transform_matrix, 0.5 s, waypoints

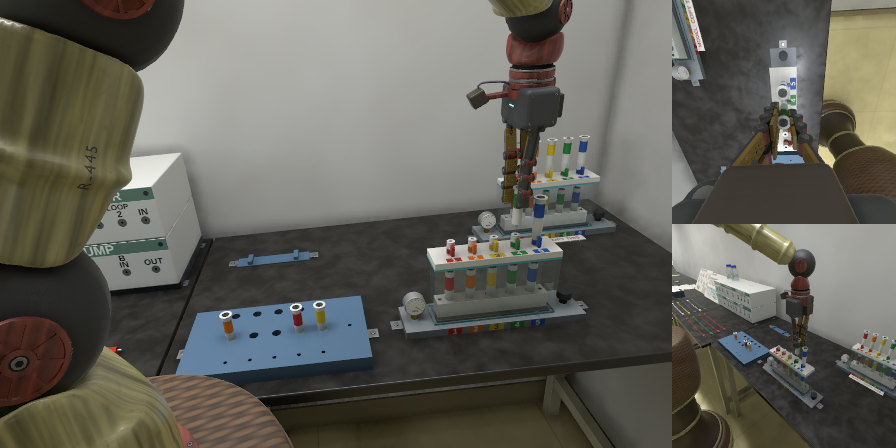R 286 -651 1048, 1 0 -100, -96 29 -1, 14. Base. Camera -278 -142 1352, 86 -28 -43, -35 -93 -9
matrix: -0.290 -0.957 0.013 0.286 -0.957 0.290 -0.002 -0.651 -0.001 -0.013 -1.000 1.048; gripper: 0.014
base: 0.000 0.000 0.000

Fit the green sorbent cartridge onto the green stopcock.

matrix: -0.290 -0.957 0.013 0.286 -0.957 0.290 -0.005 -0.650 0.001 -0.014 -1.000 1.044; gripper: 0.007
